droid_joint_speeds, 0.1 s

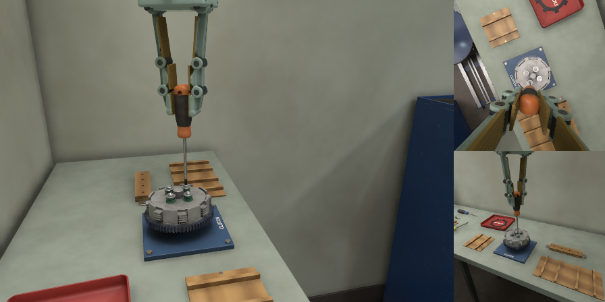R joints 3 32 100 0 48 -102, 793 -38 267, 0 0 -100, 99 17 0, 31. Torso joints 153. Base. Camera 429 524 395, 42 -85 -32, -90 -44 0

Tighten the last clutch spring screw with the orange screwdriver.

[-0.01, -0.01, 0.03, 0.03, -0.06, 1.49, 0.88, 0.000, 0.000, 0.000, 0.00]
